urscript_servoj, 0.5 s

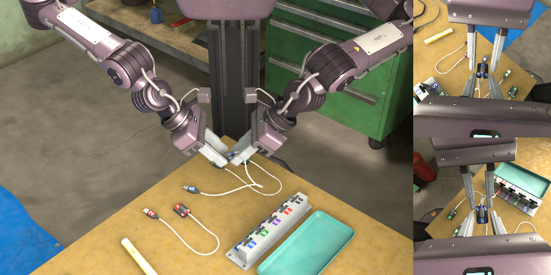R joints 80 35 -95 93 -47 15 -124, 496 20 129, -4 64 -76, 100 6 0, 34. L joints 55 45 -61 97 -66 4 -135, 493 55 128, 4 -65 -76, -100 -6 0, 25. Torso joints 710. Camera 1289 128 845, -76 -13 -64, -12 99 -6
servoj([1.3998, 0.6186, -1.6524, 1.6254, -0.8233, 0.2612, -2.1699]) # right
rq_move(176) # right
servoj([0.9571, 0.7783, -1.0563, 1.6961, -1.1509, 0.0694, -2.3501]) # left
rq_move(198) # left
set_torso([0.710])

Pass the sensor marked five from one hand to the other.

servoj([1.4118, 0.6456, -1.6475, 1.6407, -0.8356, 0.2757, -2.1731]) # right
rq_move(168) # right
rq_move(255) # left
